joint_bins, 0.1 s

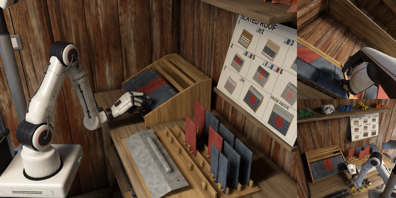R joints -61 33 136 76 -116 34, 480 435 108, 83 38 -41, 39 13 91, 21, tips 21 45 176, 33 88 178, 8 87 177, -14 59 85, -31 57 77. Torso joints 463. Base. Camera 647 -1070 928, -9 88 -46, 100 8 -4

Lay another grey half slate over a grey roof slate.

131 116 131 117 152 111 38 128 129 128 128 128 128 128 128 128 128 128 131 128 127 131 128 128 128 128
